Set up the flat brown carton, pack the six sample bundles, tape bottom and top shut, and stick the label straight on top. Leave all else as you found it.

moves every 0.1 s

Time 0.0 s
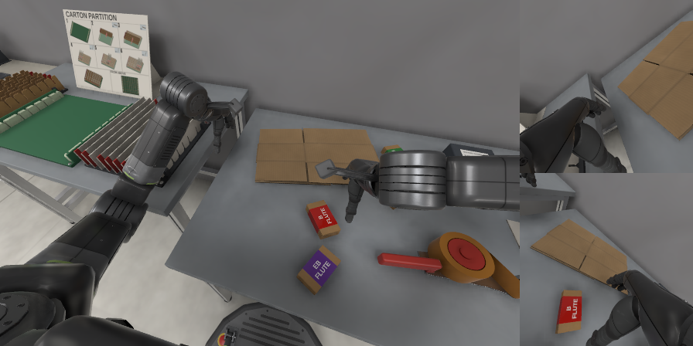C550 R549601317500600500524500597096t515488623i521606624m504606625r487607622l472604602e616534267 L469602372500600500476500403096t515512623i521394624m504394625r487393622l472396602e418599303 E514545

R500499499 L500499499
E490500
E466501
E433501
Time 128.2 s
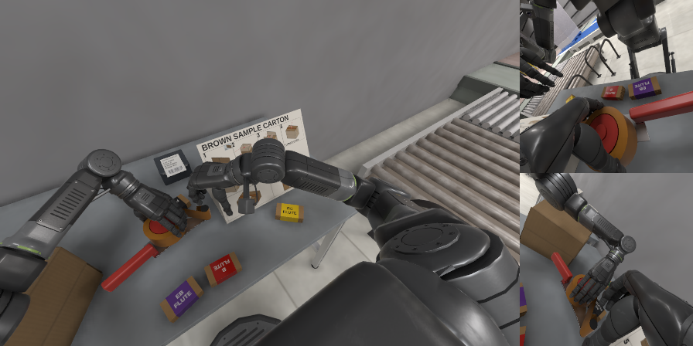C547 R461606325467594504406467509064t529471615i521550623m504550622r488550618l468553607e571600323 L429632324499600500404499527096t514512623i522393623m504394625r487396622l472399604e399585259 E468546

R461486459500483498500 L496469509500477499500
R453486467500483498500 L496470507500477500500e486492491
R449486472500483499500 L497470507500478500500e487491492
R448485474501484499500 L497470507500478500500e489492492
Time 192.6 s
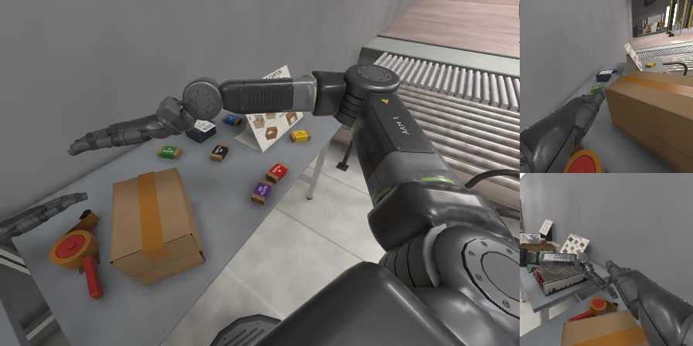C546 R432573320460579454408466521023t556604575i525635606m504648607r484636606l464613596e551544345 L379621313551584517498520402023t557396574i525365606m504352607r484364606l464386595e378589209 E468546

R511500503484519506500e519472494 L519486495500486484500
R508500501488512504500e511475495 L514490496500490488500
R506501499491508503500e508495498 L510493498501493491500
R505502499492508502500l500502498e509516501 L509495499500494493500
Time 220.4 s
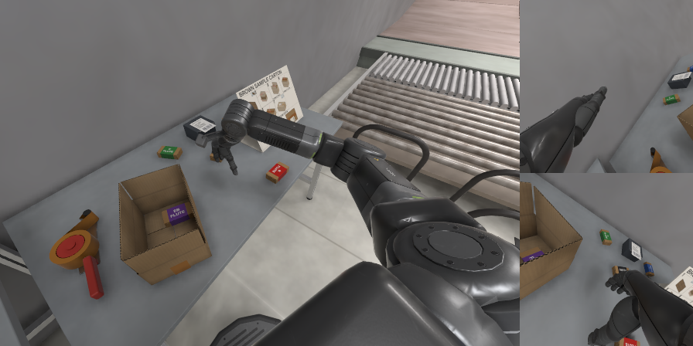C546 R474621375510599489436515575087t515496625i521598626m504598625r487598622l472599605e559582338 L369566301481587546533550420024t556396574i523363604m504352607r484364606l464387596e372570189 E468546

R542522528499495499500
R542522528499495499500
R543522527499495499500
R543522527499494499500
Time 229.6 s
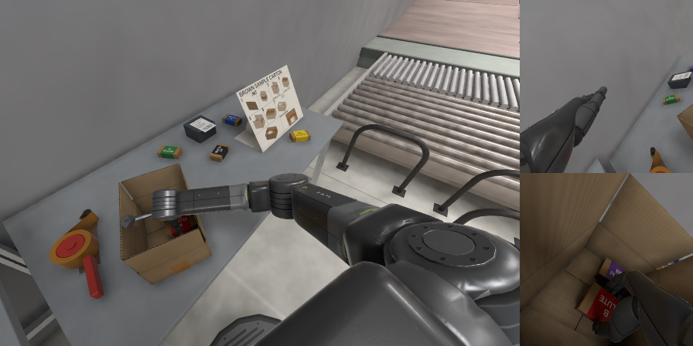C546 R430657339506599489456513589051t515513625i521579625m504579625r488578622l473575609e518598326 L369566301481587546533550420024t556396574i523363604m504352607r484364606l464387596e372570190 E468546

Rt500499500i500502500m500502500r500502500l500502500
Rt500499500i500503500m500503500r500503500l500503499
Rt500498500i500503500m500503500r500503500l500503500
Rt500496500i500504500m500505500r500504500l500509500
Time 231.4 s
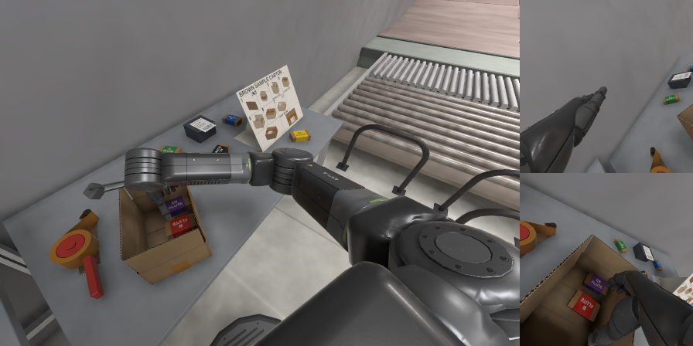C546 R433618335505599489456512589087t515496625i521598626m504598625r487598622l473596607e518583334 L369566301481587546533550420024t556396574i523363604m504352607r484364606l464387596e372570190 E468546

R516450510500495499500
R529457519500492499500
R538463524499488499500
R541467526499484499500
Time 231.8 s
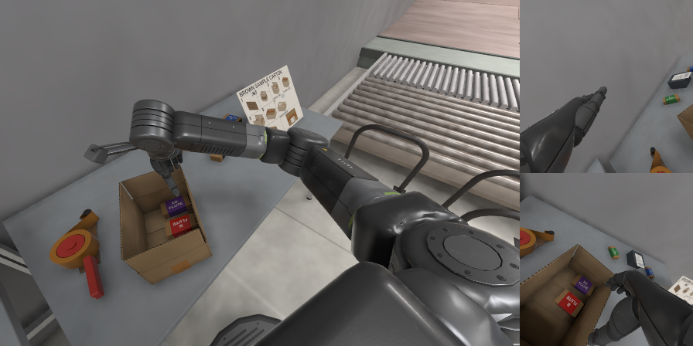C546 R443599342507599490446513583087t515496625i521598626m504598625r487598622l473596606e527574340 L369566301481587546533550420024t556396574i523363604m504352607r484364606l464387596e372570190 E468546

R540469526500482499500
R539469525500482500500
R540467525499483500500
R540468525499483499500
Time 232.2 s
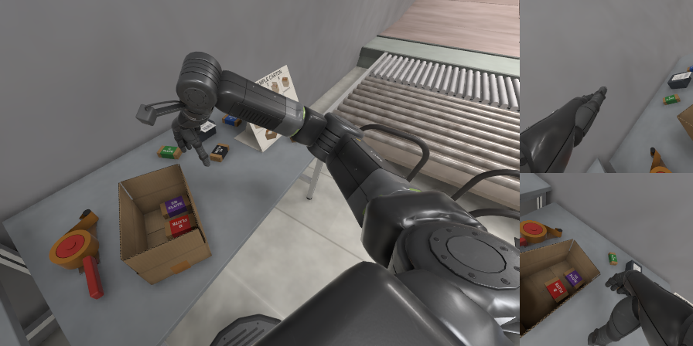C546 R457588351510599492429513569087t515496625i521598626m504598625r487598622l473596606e544568344 L369566301481587546533550420024t556396574i523363604m504352607r484364606l464387596e372570189 E468546

R541468526500482499500
R540468526500482499500e531483500
R540468526499483499500e527483499
R540468525499484499500e521483499
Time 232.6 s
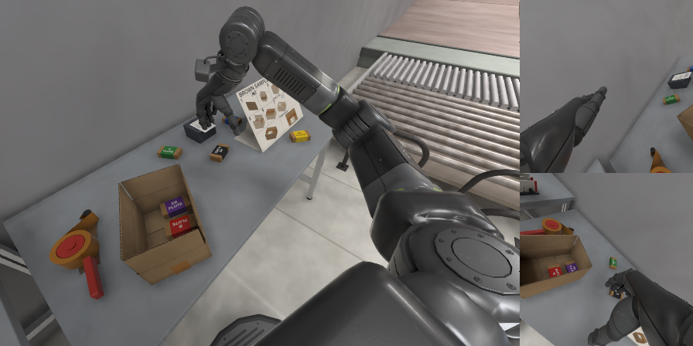C546 R476573364513599494412515545087t515496625i521598626m504598625r487598622l473596606e556562344 L369566301481587546533550420024t556396574i523363604m504352607r484364606l464387596e372570189 E468546

R540469525500488499500
R538471523500492499500
R524481514
R509493504
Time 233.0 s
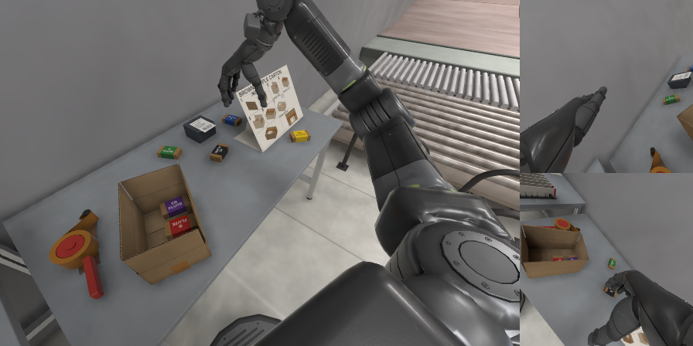C546 R490562373515599495407516534087t515496625i521598626m504598625r487598622l473596606e562556343 L369566301481587546533550420024t556396574i523363604m504352607r484364606l464387596e372570189 E468546

hold
R500499499501500500500
hold
hold
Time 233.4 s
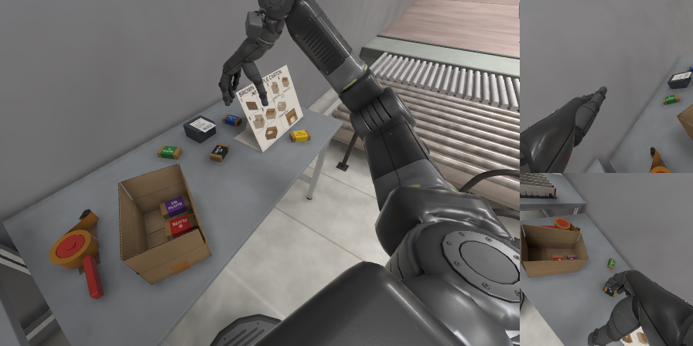C546 R490562374515599496407515533087t515496625i521598626m504598625r487598622l473596606e562556343 L369566301481587546533550420024t556396574i523363604m504352607r484364606l464387596e372570189 E468546

B501497505
B502493513
B503488524
B504483533
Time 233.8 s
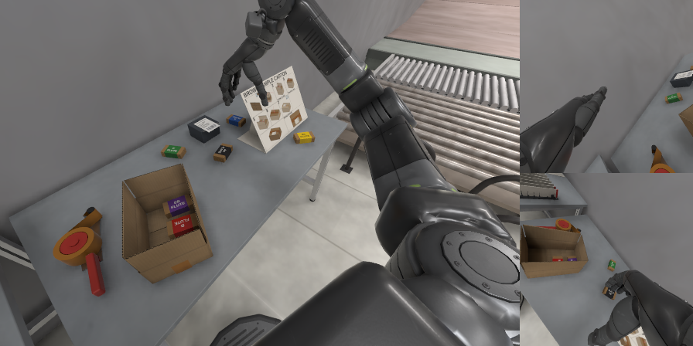C546 R490562374515599496407516534087t515496625i521598626m504598625r487598622l473596606e563556344 L369566301481587546533550420024t556396574i523363604m504352607r484364606l464387596e372570190 E468546

B505479542
B506474550
B508470559
B509467565
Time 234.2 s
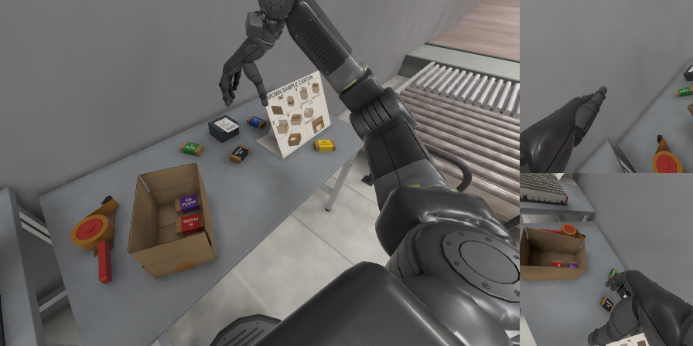C546 R490562374515599496407515534087t515496625i521598626m504598625r487598622l473596606e563556344 L369566301481587546533550420024t556396574i523363604m504352607r484364606l464387596e372570190 E468546

R501500501 B510465570
B511463574
B512461578
B512459581
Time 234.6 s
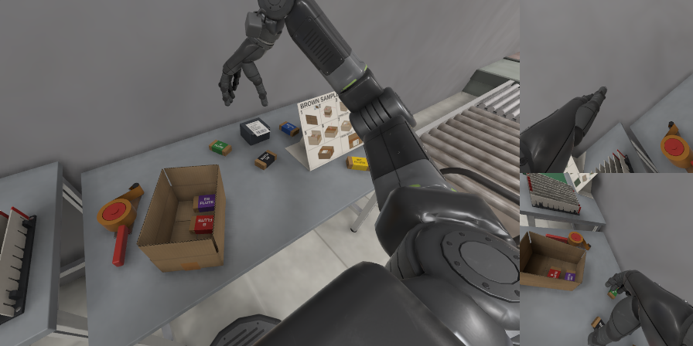C546 R490562374515599496407515534087t515496625i521598626m504598625r487598622l473596606e562556344 L369566301481587546533550420024t556396574i523363604m504352607r484364606l464387596e372570190 E468546

B512459582
B512459582
B512459581
B511461578
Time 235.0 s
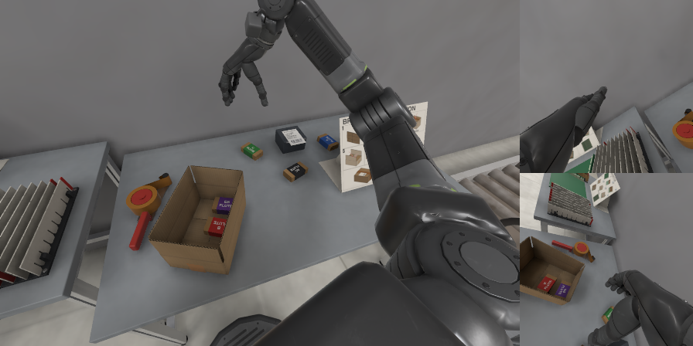C546 R490562374515599496407515534087t515496625i521598626m504598625r487598622l473596606e562556344 L369565301481587546533550420024t556396574i523363604m504352607r484364606l464387596e372570189 E468546

B511462575
B510465570
B509468564
B508471557
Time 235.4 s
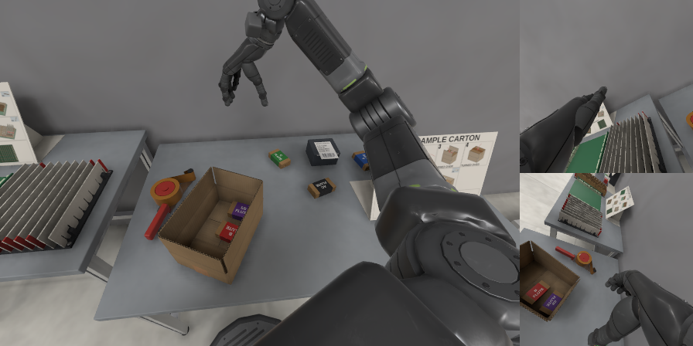C547 R490562374515599496407515534087t515496625i521598626m504598625r487598622l473596606e562556343 L369565301481587546533550420024t556396574i523363604m504352607r484364606l464387596e371570189 E468546

B507475549
B505479540
B504484532
B503489523
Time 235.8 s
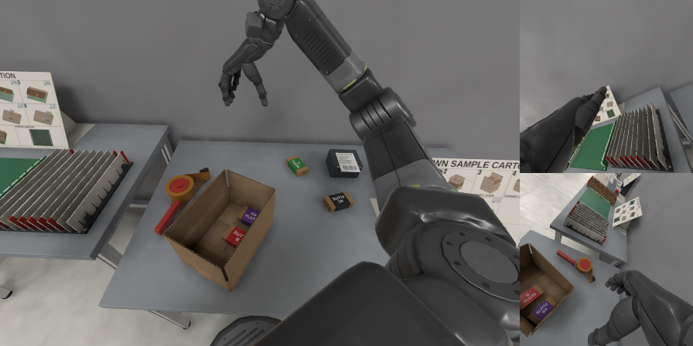C547 R490562373515599496407515534087t515496625i521598626m504598625r487598622l473596606e562556343 L369566301481587546533550420024t556396574i523363604m504352607r484364606l464387596e371570189 E468546

B501494513
hold
hold
hold
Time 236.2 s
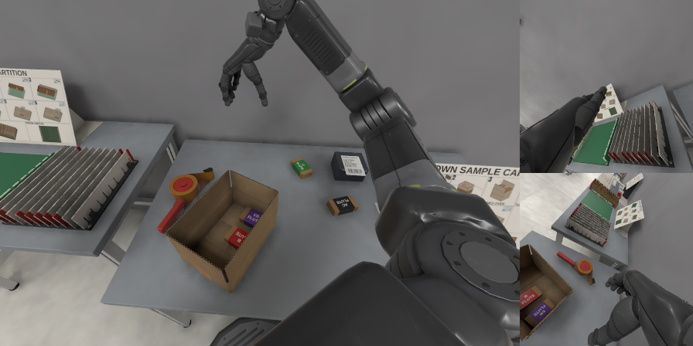C546 R490562373515599496407515534087t515496625i521598626m504598625r487598622l473596606e562556343 L369566301481587546533550420024t556396574i523363604m504352607r484364606l464387596e372570189 E468546

hold
hold
hold
hold
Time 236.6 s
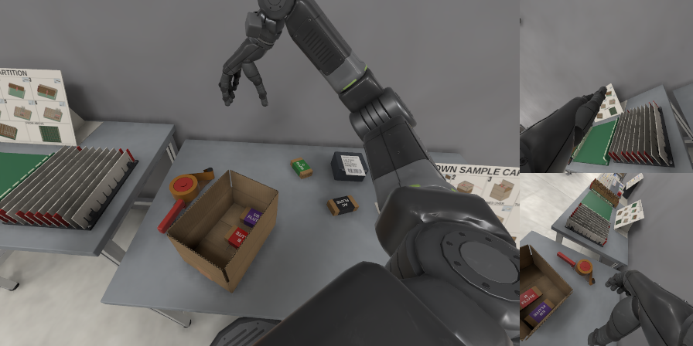C546 R490562374515599496407515534087t515496625i521598626m504598625r487598622l473596606e562556343 L369566301481587546533550420024t556396574i523363604m504352607r484364606l464387596e372570189 E468546

hold
hold
R501502499e498505501 L501502499e500505501
R501508500e496514501 L501508500e500513502
R500516500e495522502 L501516500e500521503
